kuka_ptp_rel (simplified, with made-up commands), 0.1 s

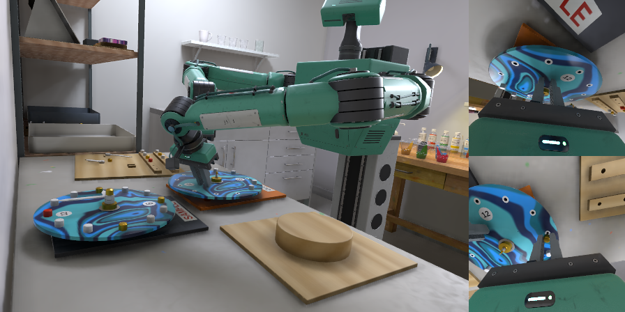R joints 95 31 -102 105 -88 79 -102, 549 -93 71, 0 0 -100, -8 -100 0, 13. L joints 87 21 -99 73 122 -86 78, 595 46 52, -47 -27 -84, 50 -87 0, 13. Torso joints 557. Base. Camera 962 800 292, -51 -84 -19, -86 50 8

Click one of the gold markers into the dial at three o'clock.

R: PTP_REL {A1 -0.02, A2 -0.02, A3 -0.01, A4 -0.06, A5 -0.01, A6 -0.02, A7 -0.04}
R: GRIP(0.0)
L: GRIP(12.7)
